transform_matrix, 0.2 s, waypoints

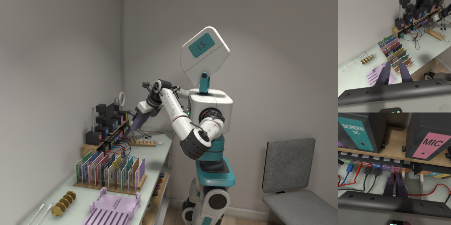R 597 -438 37, 56 -8 -82, -15 -99 0, 8. L 407 213 370, 47 -33 -82, -57 -82 0, 30. Base. Camera 255 1263 767, 0 -96 -29, -100 -2 5
right matrix: 0.812 -0.151 0.564 0.597 -0.125 -0.989 -0.084 -0.438 0.570 -0.002 -0.822 0.037; gripper: 0.008
left matrix: 0.671 -0.572 0.472 0.407 -0.469 -0.820 -0.327 0.213 0.575 -0.002 -0.818 0.370; gripper: 0.030
base: 0.000 0.000 0.000

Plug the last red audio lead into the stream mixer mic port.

right matrix: 0.799 -0.142 0.584 0.609 -0.116 -0.990 -0.082 -0.440 0.590 -0.003 -0.807 0.040; gripper: 0.000
left matrix: 0.671 -0.572 0.472 0.408 -0.469 -0.820 -0.327 0.213 0.574 -0.002 -0.819 0.370
